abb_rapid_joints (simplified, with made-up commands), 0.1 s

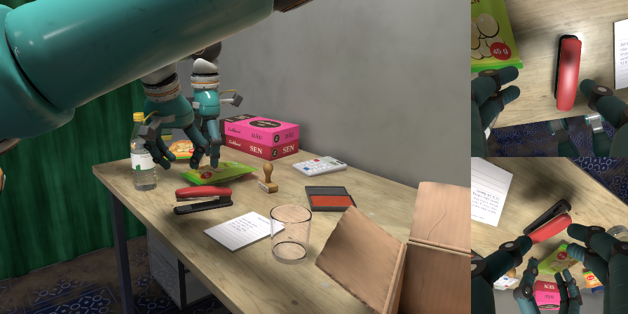R joints 141 68 -99 131 -96 62 161, 464 -74 847, 32 18 -93, -42 91 3, 36, tips 0 -27 145, 12 26 147, -12 26 146. L joints 126 32 -81 69 -81 88 -51, 577 -27 819, 0 -1 -100, -42 -91 1, 64, tips 0 41 145, 12 -40 146, -12 -40 146. Torso joints 318. Camera 32 -641 1088, 68 66 -32, 69 -72 -1
T_ROB_R: MoveAbsJ [141.3,67.8,-99.4,130.5,-95.9,61.5,161.2], v10, fine, tool0;
T_ROB_R: g_MoveTo 36.1;
T_ROB_R: Set_thumb [0.0,-27.2,145.4];
T_ROB_R: Set_index [11.5,26.4,147.1];
T_ROB_R: Set_middle [-11.5,25.8,146.3];
T_ROB_L: MoveAbsJ [126.4,32.4,-81.4,69.2,-81.3,87.8,-50.7], v10, fine, tool0;
T_ROB_L: g_MoveTo 64.1;
T_ROB_L: Set_thumb [0.0,41.3,145.5];
T_ROB_L: Set_index [11.5,-40.1,146.4];
T_ROB_L: Set_middle [-11.5,-39.8,146.3];
Set_torso [318.0];

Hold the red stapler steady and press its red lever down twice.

Stop;
